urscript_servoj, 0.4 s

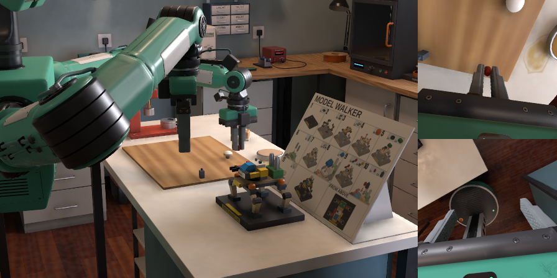R joints 132 66 -101 126 -60 102 -110, 397 -298 1111, 0 0 -100, -14 -99 0, 110. L joints 94 47 -98 82 93 -84 -39, 676 331 883, 1 -1 -100, 96 28 0, 12. Torso joints 550. Base. Camera 215 -1369 1425, 20 94 -28, 98 -21 -1
servoj([2.3086, 1.1469, -1.7570, 2.1927, -1.0395, 1.7853, -1.9230]) # right
rq_move(0) # right
servoj([1.6355, 0.8180, -1.7159, 1.4365, 1.6285, -1.4673, -0.6780]) # left
rq_move(227) # left
set_torso([0.550])
set_base([0.000, 0.000, 0.0000])

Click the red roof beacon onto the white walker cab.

servoj([2.3090, 1.1461, -1.7567, 2.1916, -1.0388, 1.7859, -1.9232]) # right
servoj([1.7484, 0.7355, -1.6956, 1.4713, 1.7031, -1.5709, -0.5850]) # left
rq_move(255) # left
set_base([0.000, 0.000, -0.0004])
